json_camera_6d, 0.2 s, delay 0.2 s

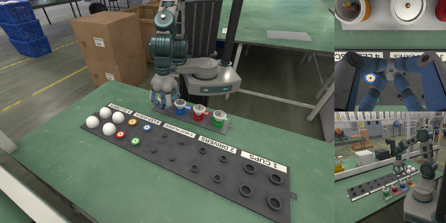R -9 -32 739, 3 76 65, 29 62 -73, 24, tips 0 -20 156, 22 0 156, 0 23 156, -21 0 156. Base. Camera 575, -3 -75 -66
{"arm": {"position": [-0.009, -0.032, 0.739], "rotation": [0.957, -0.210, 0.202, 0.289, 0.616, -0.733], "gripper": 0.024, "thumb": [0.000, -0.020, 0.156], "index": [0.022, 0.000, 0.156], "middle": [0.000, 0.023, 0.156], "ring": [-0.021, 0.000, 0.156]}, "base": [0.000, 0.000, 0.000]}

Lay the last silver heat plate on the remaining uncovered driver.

{"arm": {"position": [-0.022, -0.098, 0.815], "rotation": [0.956, -0.214, 0.198, 0.290, 0.622, -0.727], "gripper": 0.009, "thumb": [0.000, -0.012, 0.152], "index": [0.010, 0.000, 0.151], "middle": [0.000, 0.010, 0.150], "ring": [-0.009, 0.000, 0.150]}, "base": [0.000, 0.000, 0.000]}
